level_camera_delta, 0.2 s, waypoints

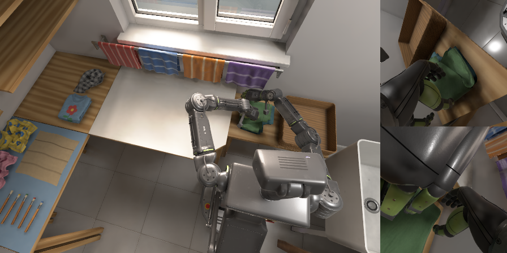R 324 1120 652, 9 94 34, -97 0 26, 60, tips 15 9 124, 21 84 125, 4 85 126, -12 85 122, -27 87 109. L 292 1118 531, -15 91 39, -94 -26 24, 60, tips 15 -9 124, 21 -84 125, 4 -84 125, -12 -85 122, -28 -87 109. Base. Camera 1887, -6 92 39, 100 7 0

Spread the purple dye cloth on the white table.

R499474487500502501499t500500500i500500501m500500500r500500500l500501500 L493474490498498499501t500501500i500500500m500501500r500500500l500500500 B500500500
